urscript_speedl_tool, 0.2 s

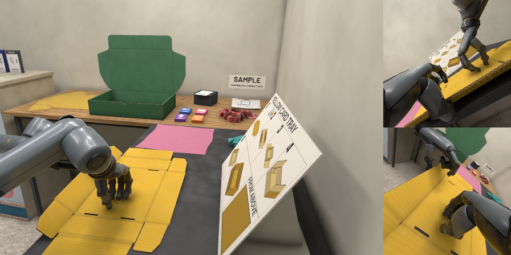R -208 423 575, 0 100 0, 14 0 99, 19, tips 17 28 124, 25 63 123, 6 65 124, -14 67 121. L -277 398 711, 57 82 -7, -81 58 10, 28, tips 17 -15 108, 27 -76 109, 6 -44 75, -13 -40 67. Base. Camera 444, 0 35 93, 100 -1 0

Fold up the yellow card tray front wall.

speedl(in_tool([0.000, 0.000, 0.000, 0.00, 0.00, 0.00]), a=5) # right
rq_move(191) # right
set_thumb([0.000, 0.000, 0.000]) # right
set_index([0.000, 0.008, 0.002]) # right
set_middle([0.000, 0.000, 0.000]) # right
set_ring([0.000, 0.000, 0.000]) # right
speedl(in_tool([-0.002, -0.045, 0.003, -0.23, 0.01, -0.01]), a=5) # left
rq_move(187) # left
set_thumb([0.002, -0.005, -0.001]) # left
set_index([0.000, 0.000, 0.000]) # left
set_middle([0.000, 0.000, 0.000]) # left
set_ring([0.000, 0.000, 0.000]) # left
set_base([0.000, 0.000, 0.00])
